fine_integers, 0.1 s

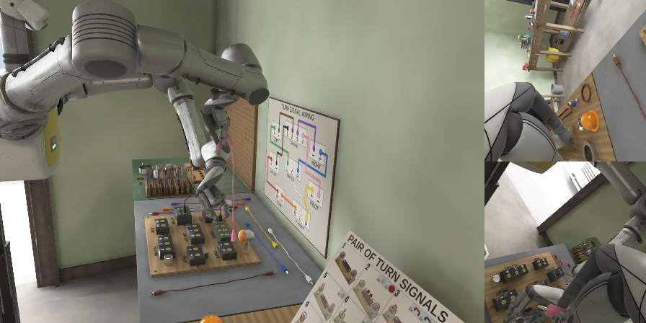R 573 -232 453, 21 12 -97, -45 89 1, 0, tips 17 39 134, 17 62 136, 7 48 68, -11 46 60. L 593 -164 207, 36 -61 -71, 86 51 0, 13, tips 15 -30 134, 17 -71 136, 7 -47 80, -11 -43 71. Base. Camera 337 -1220 680, 28 92 -27, 96 -28 3
57284,-23157,45281,-6781,28214,914,25,1660,3884,13433,1704,6225,13582,715,4833,6762,-1077,4639,5960,59345,-16403,20717,12003,20972,-4967,1307,1511,-2968,13427,1668,-7109,13553,687,-4680,8039,-1058,-4342,7149,0,0,0

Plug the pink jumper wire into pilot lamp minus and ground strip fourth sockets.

57283,-23154,45287,-6781,28213,916,0,1961,4804,13151,1898,5166,13190,711,4841,6765,-1079,4642,5953,59418,-16576,20511,11915,21029,-4925,1326,1556,-2911,13472,1655,-7126,13556,677,-4728,7984,-1125,-4342,7085,-10,7,3
